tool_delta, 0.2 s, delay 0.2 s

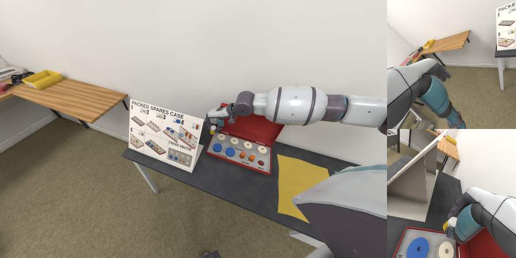R 115 575 521, -2 100 -2, -77 -1 64, 23, tips 21 36 153, 30 79 154, 6 80 154. L -634 372 22, 0 100 1, 38 0 -93, 119, tips 21 13 152, 30 -130 154, 6 -130 154. Base. Head -22 48. Camera 1486, 0 74 67, 100 0 0

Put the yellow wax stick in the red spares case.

R495422497500500518485t501515496i500490497m500494498 L500500500500500500500 B500500500 E500500
